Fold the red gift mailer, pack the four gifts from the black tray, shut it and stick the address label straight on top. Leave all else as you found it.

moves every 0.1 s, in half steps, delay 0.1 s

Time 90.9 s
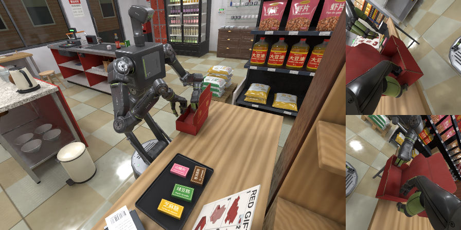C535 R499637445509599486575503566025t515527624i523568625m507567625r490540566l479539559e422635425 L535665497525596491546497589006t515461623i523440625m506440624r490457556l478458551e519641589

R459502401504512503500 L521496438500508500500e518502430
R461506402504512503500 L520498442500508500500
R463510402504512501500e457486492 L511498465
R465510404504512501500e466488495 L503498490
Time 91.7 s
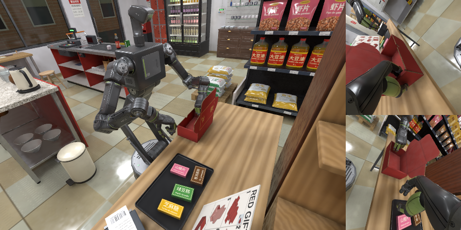C535 R483640403506599491585499552025t515527624i523568625m507567625r490540566l479539559e402627419 L540665482524597490552497586006t515461623i523440625m506440624r490457556l478458551e524641573

hold
hold
hold
hold
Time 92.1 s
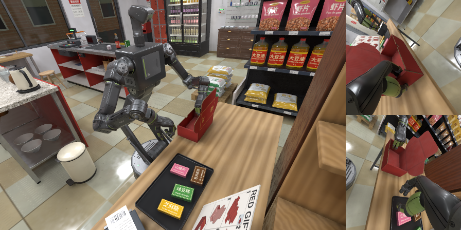C535 R482640402505599491586500551025t515527624i523568625m507567625r490540566l479539559e402627418 L540665482524597489551497586006t515461623i523440625m506440624r490457556l478458551e524641573

R499496506 L499498504
R499496508 L499498506
hold
hold
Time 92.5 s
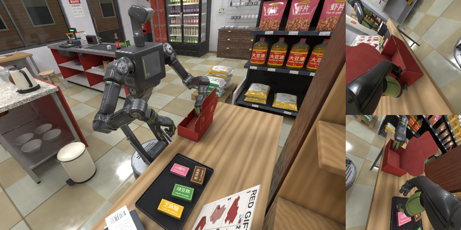C535 R482640402505599491586500551025t515527624i523568625m507567625r490540566l479539559e401627418 L540665483524597490551497586006t515461623i523440625m506440624r490457556l478458551e524641574

hold
R513500494500484500500t500489500i500510500m500511500 Lt500495498i499503499m500502499
R528504488500468500500t500478500i500521500m500522500 L500496502t500499500i500501500m500501500
R534506485500462500500 L502484502t500502500i500498500m500498500
R534506485500462500500t500488500 L500470502t500504500i500496500m500496500
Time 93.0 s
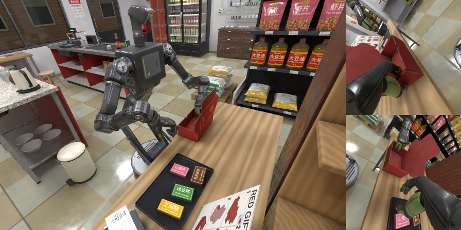C535 R485640401506599492579500561045t515517624i524577626m507577625r490540566l479539559e406625416 L540664483524597490551497586007t515462623i523440625m506440624r490457556l478458551e524641574

R532504486498462500500 L499454504t500511500i500491500m500491500r500501502l500501501
R532504486498462500500e555474481 L499440508t500519501i500485501m500485501r500503503l500500503
R534504487498462500500e553466479 L503432523501494506500m500488501r500502506l500501504
R532504486500462500500e551462479 L511430540502484514500t500511500r500501504
